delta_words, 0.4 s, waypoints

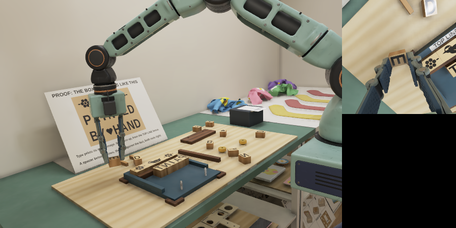R -194 289 793, -1 100 0, 93 1 36, 33. Base. Camera 379, -2 22 97, 100 8 0

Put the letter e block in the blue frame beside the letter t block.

R right 59 up 5 near 23 cw 33 close 6 B500500500
